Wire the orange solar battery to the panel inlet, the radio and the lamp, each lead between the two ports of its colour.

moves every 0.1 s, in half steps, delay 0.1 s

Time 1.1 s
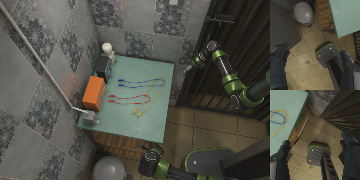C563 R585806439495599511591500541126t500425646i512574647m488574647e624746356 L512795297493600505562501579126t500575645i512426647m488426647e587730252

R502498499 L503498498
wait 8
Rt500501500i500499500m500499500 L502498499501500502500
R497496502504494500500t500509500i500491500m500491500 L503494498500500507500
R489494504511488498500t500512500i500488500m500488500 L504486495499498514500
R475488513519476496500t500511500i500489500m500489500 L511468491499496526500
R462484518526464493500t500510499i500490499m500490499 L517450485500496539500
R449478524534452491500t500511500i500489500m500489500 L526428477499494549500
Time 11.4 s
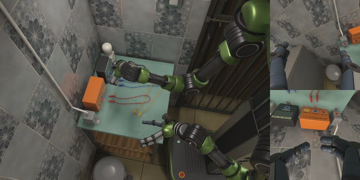C563 R456767403442581506500507400023t500479629i512520631m488520631e566759385 L502751318403525493508555583126t500575645i512426647m488426647e619762262

R502554499e500554500 L502552499e498554501
R502552499e500554500 L502552499e498554501
R503550500e498552501 L502550499e498554501
R503548500e497552500 L503550500e497554502
R503550500e498554501 L503552500e498554501
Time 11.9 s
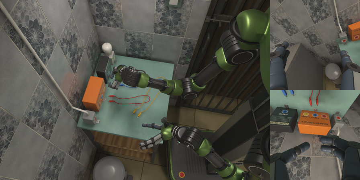C563 R456779403442582506500507400023t500479629i512520631m488520631e566770385 L502762318403525493508555583126t500575645i512426647m488426647e619773262

R503552500e497554500 L503552500e498554501
R502554499e500554500 L503554500e500554500
R502552499e500554500 L503552500e498554501
R502554499e500554500 L502554499e500554500
R503550500e498554501 L502552499e498554501
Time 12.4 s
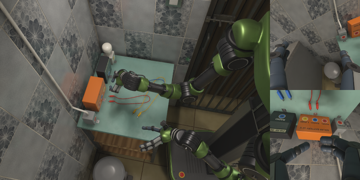C563 R456790403442582506500507400023t500479629i512520631m488520631e566782385 L502774318403525493508555583126t500575645i512426647m488426647e619784262

R503552500e498554501 L502552499e498554501
R503552500e498554501 L503552500e498554501
R502552499e498554501 L503552500e498554501
R502550499e497554500 L503552500e498554501
R502552499e497554500 L502552499e498554501
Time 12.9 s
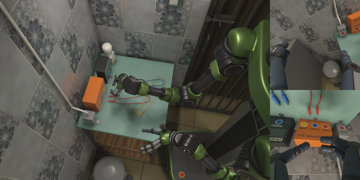C563 R456801403442582506500507400023t500479629i512520631m488520631e566793385 L502785318403525493508555583126t500575645i512426647m488426647e619795262

R503552500e498554501 L502552499e498554501
R503552500e500554500 L502552499e498554501
R503552500e500554500 L503554500e498554501
R502552499e498554501 L503554500e498554501
R502550499e497554500 L501550502e497556502
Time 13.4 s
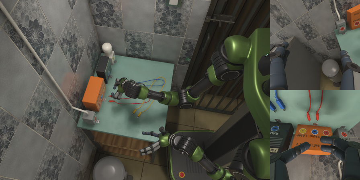C563 R456812403442582506500507400023t500479629i512520631m488520631e566804385 L502796318403525493508555583126t500575645i512426647m488426647e619807262

R500542500e494552499 L501542502e494556505
R501530502e493542500 L502530499e494546505
R501520502e496528501 L502520499e495532504
hold
hold
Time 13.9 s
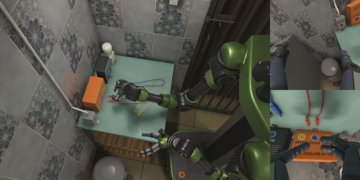C563 R456820403443582506500507400023t500479629i512520631m488520631e565814385 L502804318403525493508555583126t500575645i512426647m488426647e618817263

hold
R502500499
R500508497500500497500
R502518496499500496500
R501530494498500491500
R501536494499500488500 L503500500
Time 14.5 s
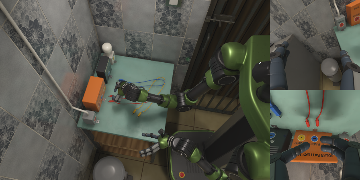C563 R456821403443582506500507400023t500479629i512520631m488520631e565814385 L502804318403525493508555583126t500575645i512426647m488426647e618818263

R499536496499500488500
R499532496499500488500
R500520497
hold
hold
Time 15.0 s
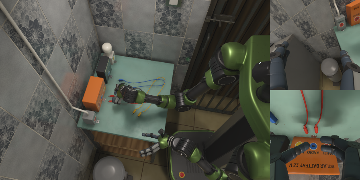C563 R456828402450586506500507400023t500479629i512520631m488520631e564814385 L502804318403525493508555583126t500575645i512426647m488426647e618818263

hold
R500504500499500496500
R497510500498500491500t500504499i500497499m500497499
R490520500497500482500t500502500i500498500m500498500
R486530501495500474500t500506497i500495498m500495498
R481540501495498464500t500500501i500500501m500500501
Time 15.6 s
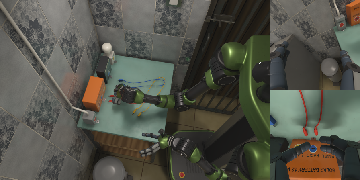C563 R455830401454589505500506400019t500482629i512518630m488518630e561813385 L502804318403525493508555583126t500575645i512426647m488426647e618818263

R478548501495498459500
R480550500495498459500i500501501m500501501
R483550500494498465500
R489544498495500474500
R493540500497500482500
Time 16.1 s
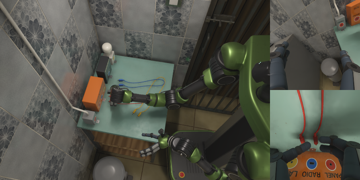C563 R451840402480598501502501400018t500482629i512518631m488518631e548805385 L502804318403525493508555583126t500575645i512426647m488426647e618818263

R497532500
R500526500499500496500
R502518499
R502514499
Rt500499501
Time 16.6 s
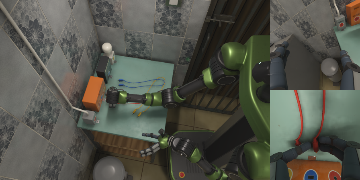C563 R450846402488599500502500400018t500482629i512517630m488518631e543802386 L502804318403525493508555583126t500575645i512426647m488426647e618818263

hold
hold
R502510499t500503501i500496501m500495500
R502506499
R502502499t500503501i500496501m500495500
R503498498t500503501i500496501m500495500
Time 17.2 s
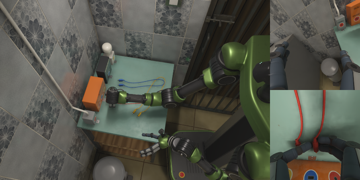C563 R450847402488599500502500400013t500484628i512515630m488514631e543802386 L502804318403525493508555583126t500575645i512426647m488426647e618818263

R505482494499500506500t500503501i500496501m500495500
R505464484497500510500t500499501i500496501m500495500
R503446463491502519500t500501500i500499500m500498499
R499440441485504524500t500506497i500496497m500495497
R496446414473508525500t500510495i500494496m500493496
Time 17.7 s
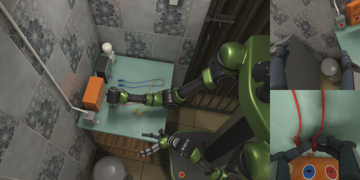C563 R450842399483599498502499400008t500485630i512511631m488510632e545804385 L502804318403525493508555583126t500575645i512426647m488426647e618818263

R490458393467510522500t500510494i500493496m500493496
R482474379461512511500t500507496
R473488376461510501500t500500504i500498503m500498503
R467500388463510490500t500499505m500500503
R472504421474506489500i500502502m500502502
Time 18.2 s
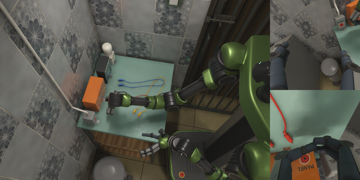C563 R447834377470593479497477403000t500495626i512504628m488504628e545804381 L502804318403525493508555583126t500575645i512426647m488426647e618818263

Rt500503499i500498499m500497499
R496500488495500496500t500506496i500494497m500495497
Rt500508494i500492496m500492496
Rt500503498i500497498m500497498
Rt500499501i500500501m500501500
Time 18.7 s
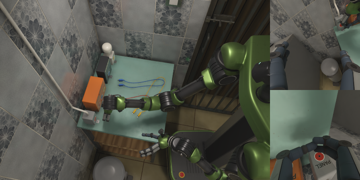C563 R443835367475592469493466406000t500496628i512503630m488503630e539799379 L502804318403525493508555583126t500575645i512426647m488426647e618818263

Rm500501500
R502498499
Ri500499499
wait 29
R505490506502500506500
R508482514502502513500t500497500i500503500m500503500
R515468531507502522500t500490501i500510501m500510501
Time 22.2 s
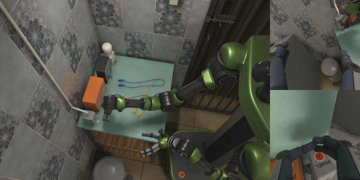C563 R443835367474591469493466406000t500495629i512503630m488504630e540799379 L502804318403525493508555583126t500575645i512426647m488426647e618818263

R523458548513502530500t500486501i500515500m500515500
R532454571523500538500t500487500i500514500m500513500
R540456587531498539500t500492500
R544468599539498533500m500504500
R546482605544500522500t500499500
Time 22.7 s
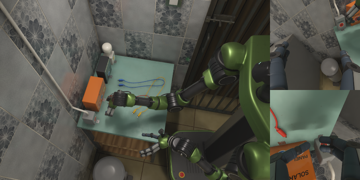C563 R448827378455587479499476403021t500480629i512518630m488518631e552808382 L502804318403525493508555583126t500575645i512426647m488426647e618818263

R541500596541500512500
R534512582536500501500
R524520559526500495500
R516520538518500491500
R510514520
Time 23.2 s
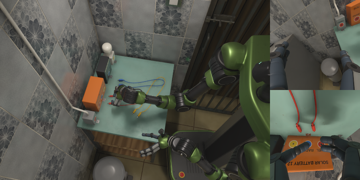C563 R455826398448585502501502400024t500479629i512520630m488520631e563814384 L502804318403525493508555583126t500575645i512426647m488426647e618818263

hold
hold
hold
hold
R499504498499500496500
R495508496498498491500
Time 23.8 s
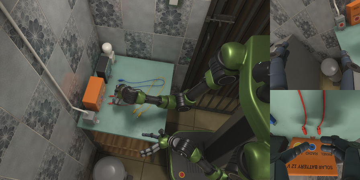C563 R456828400450587505501507400024t500479629i512520630m488520631e564814385 L502804318403525493508555583126t500575645i512426647m488426647e618818263

R489518496499496481500
R484528495497496472500
R477538492495494464500
R474544492495494459500
R474546492496494461500
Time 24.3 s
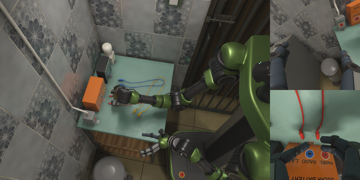C563 R453834399466594502505504400024t500479629i512520630m488520631e557811384 L502804318403525493508555583126t500575645i512426647m488426647e618818263

R478544494497494465500
R486542495497496472500
R492538496499496481500
R496532498
R499526498499500496500
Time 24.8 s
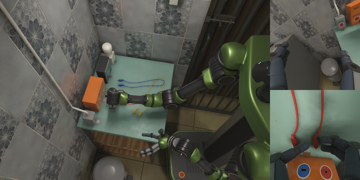C563 R450844398487599499509501400024t500479629i512520630m488520631e544803384 L502804318403525493508555583126t500575645i512426647m488426647e618818263

R502518499
R503512500
hold
hold
Rt500503501i500496501m500496500
Rt500504501m500495500
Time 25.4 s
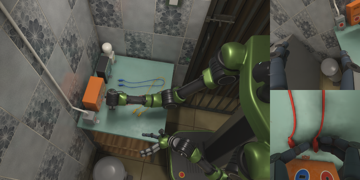C563 R450846398488599499508500400024t500479629i512520630m488520631e543802384 L502804318403525493508555583126t500575645i512426647m488426647e618818263

R502504499i500496501m500495500
Rt500504500i500495500m500495500
Rt500504500i500495500m500495500
Rt500504500i500495500m500495500
Rt500504501i500496501m500495500
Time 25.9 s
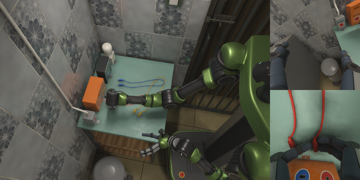C563 R449846398488599499508500400012t500484629i512514630m488513631e543802384 L502804318403525493508555583126t500575645i512426647m488426647e618818263

Rt500499501i500496501m500500499
Rt500501500i500499500m500499499
Rt500505497i500496498m500495497
Rt500509495i500494496m500492496
Rt500510494m500492496
